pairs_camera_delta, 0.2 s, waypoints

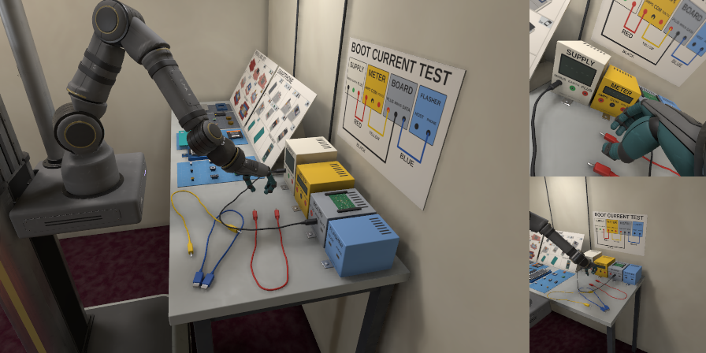R -13 31 880, 8 68 73, 100 -2 -9, 22, tips 12 22 104, 18 57 105, 4 56 105. Base. Camera 541, 2 -87 -49

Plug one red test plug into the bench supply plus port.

position x=-10 y=+28 z=-18 rotation rx=+0.1 ry=-6.7 rz=-3.5 thumb thumb_x=+1 thumb_y=+0 thumb_z=-1 index index_x=+0 index_y=+0 index_z=+0 | base forward=+0 left=+0 turn_left=+0.0
